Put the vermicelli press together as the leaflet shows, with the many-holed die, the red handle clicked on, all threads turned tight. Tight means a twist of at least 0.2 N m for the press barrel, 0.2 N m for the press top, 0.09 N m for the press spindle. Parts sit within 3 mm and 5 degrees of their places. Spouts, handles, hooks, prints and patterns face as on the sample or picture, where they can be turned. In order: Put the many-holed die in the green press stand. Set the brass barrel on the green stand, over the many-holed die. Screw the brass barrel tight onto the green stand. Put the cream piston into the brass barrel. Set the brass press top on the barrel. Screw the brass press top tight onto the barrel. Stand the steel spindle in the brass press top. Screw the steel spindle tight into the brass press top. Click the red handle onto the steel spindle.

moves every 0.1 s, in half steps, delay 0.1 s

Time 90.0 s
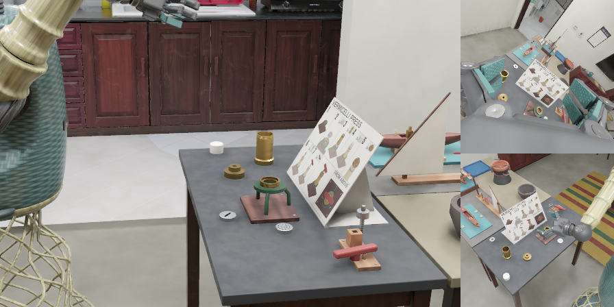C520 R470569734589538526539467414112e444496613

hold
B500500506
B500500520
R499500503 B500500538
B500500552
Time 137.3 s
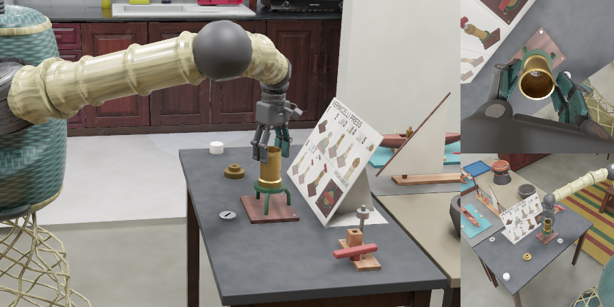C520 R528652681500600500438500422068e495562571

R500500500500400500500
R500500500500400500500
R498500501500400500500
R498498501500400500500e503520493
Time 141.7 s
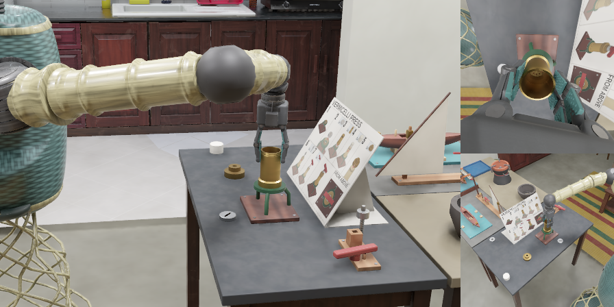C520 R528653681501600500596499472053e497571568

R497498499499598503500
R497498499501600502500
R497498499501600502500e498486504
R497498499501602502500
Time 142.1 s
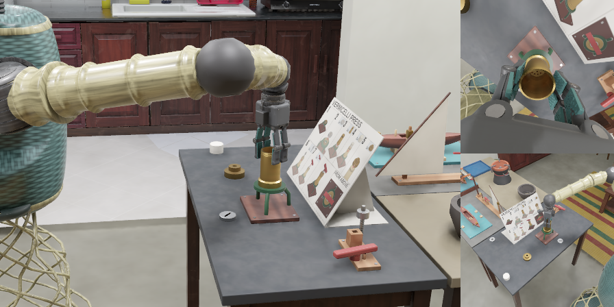C520 R528653681501600500552499415054e496568569

R498498501501606502500e498488504
R500498500498612501500
R497498499500610500500
R500500500500614500500e497484502
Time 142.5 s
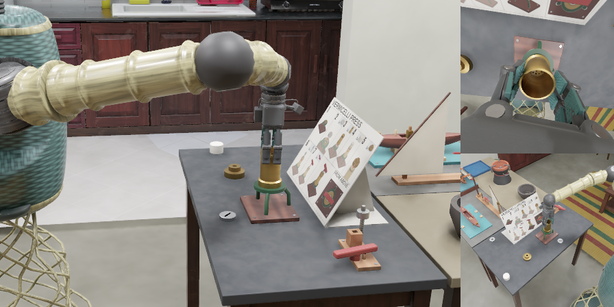C520 R528653681501600500480500402054e496565570

R498500501501598502500
R500500500501578502500
R498500501500550500500
hold
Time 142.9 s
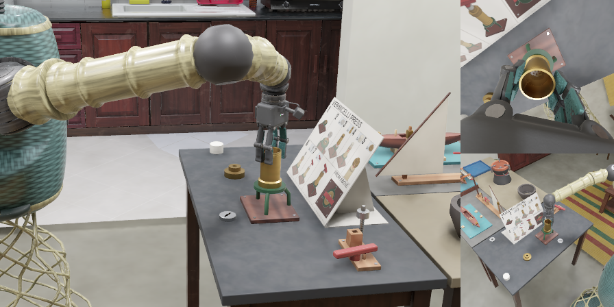C520 R528653681500600500436500423054e495563571

hold
hold
R498500501500514500516
hold
hold
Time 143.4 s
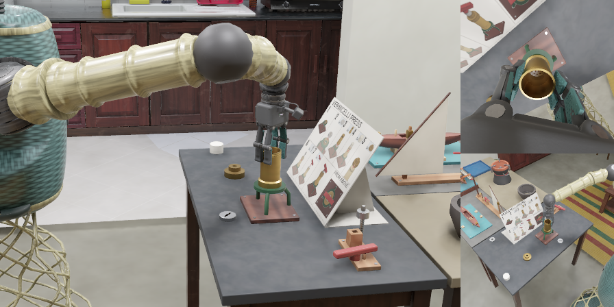C520 R528653681501600500434500425057e495562571

R500498500
R500494500500500500500
R500482500500492500500
R498466501500484500500
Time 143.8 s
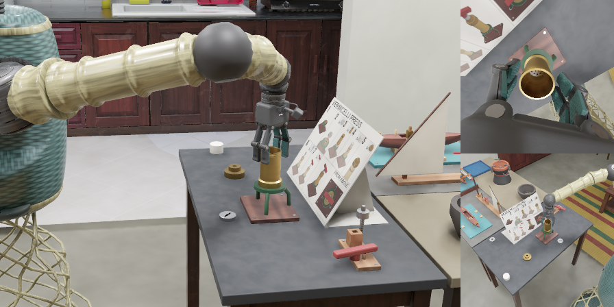C520 R528652681500600500432500426070e495561570

R498450501500478500500e493490490
R494446513500474500497
R487452542502474496500
R476466573504474492500
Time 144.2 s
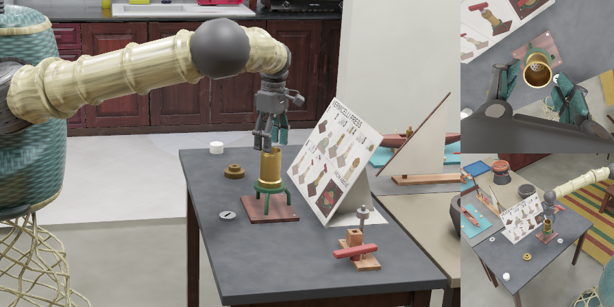C520 R527642683501600501446501416067e494558572

R468484593507472488500
R466500601508472487500
R465510603508472487500e519502572
R465516603509474484500e517504573
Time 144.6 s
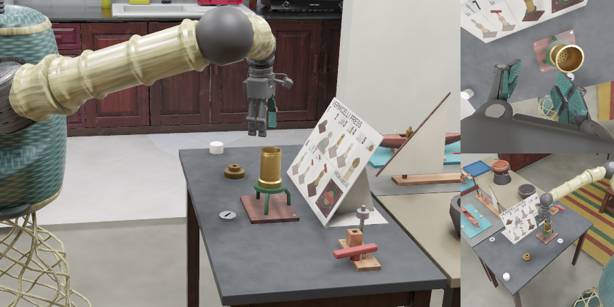C520 R521639704509599506465509407067e498556586

R465518603509474484500e515504577
R465518603506472484500e513502580
R466522601506472484500e510504584
R466526601506474484500e508506584
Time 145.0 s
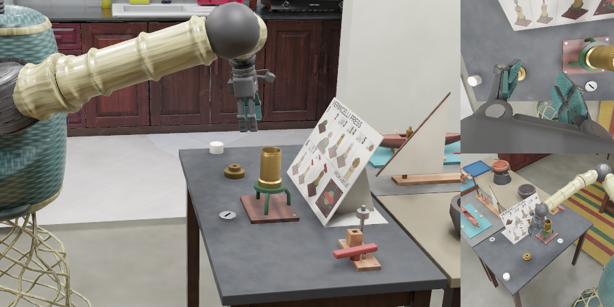C520 R513643726518597514487516402067e500556605

R465526600505474482500e505508588
R465528600505474482500
R467530599505474482500
R467534599504474481500
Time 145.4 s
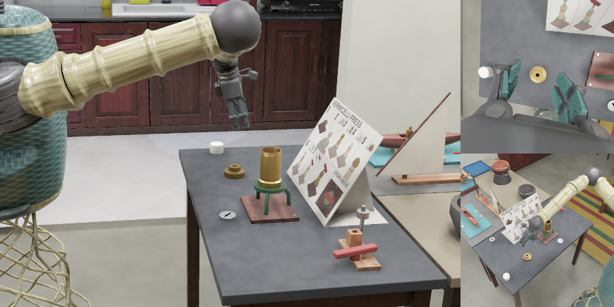C520 R506649748527594521508519402067e501558625

R467534599503476479500
R467536599503476479500
R468540596503476479500
R469544595503476479500
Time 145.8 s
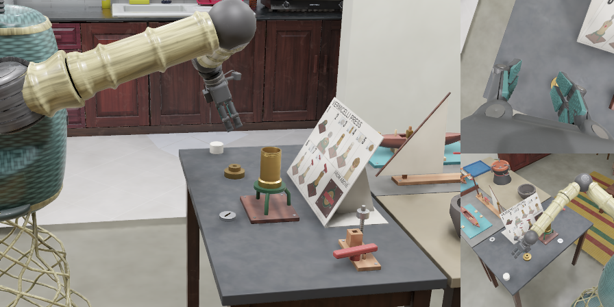C520 R499657770536589528530518406067e497561647

R468546593500476478500
R471546586500476478500
R474546577500476478500
R480542561500478478500
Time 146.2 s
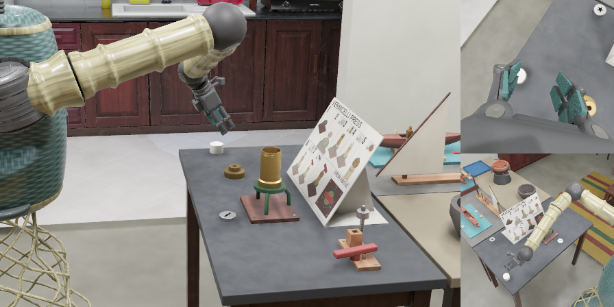C520 R492667789544583535548511413067e492566667

R487536545500480478500
R493530529500484481500
R495520518498488487500
R498512508499492491500
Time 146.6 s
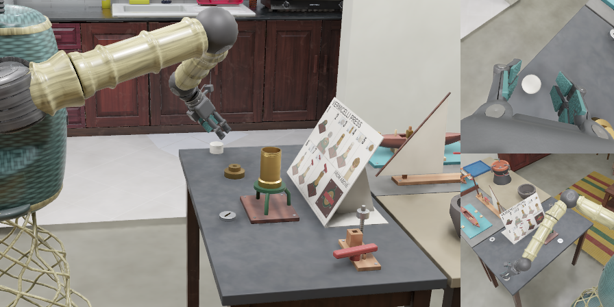C520 R489674798550577540561502421067e488570676

R498506504
hold
hold
hold
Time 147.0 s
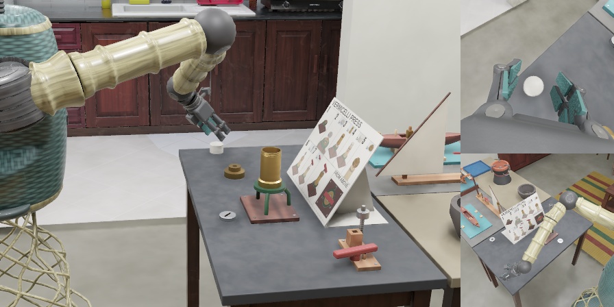C520 R489675799551575541563500422067e488570676

hold
R502500499
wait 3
R504508502
R509516506
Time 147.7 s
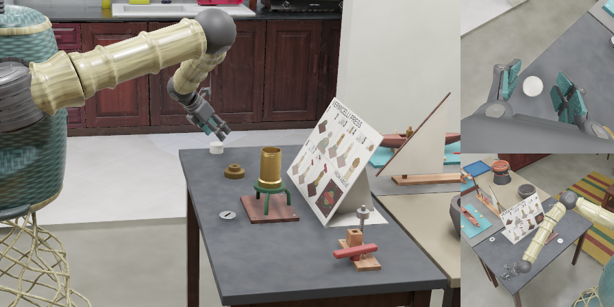C520 R489675799551575541563500422067e488571676

R510524508
R508528504
R504524502
R503516501
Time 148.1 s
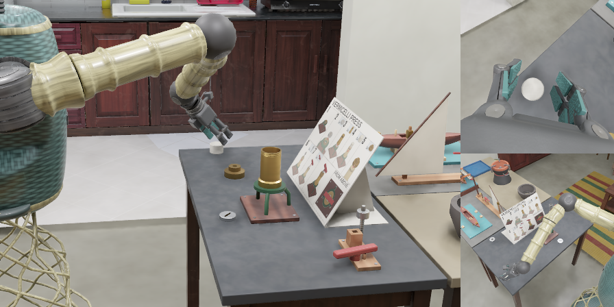C520 R491681800551576541563500422067e488575678

R500510500
hold
hold
R500500500500500500460
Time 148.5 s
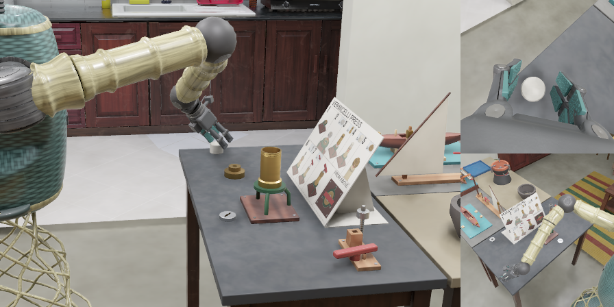C520 R491683801551575541563500422067e488576678

R500500500500500500460
R500500500500500500460
R500500500500500500460
R500500500500500500490
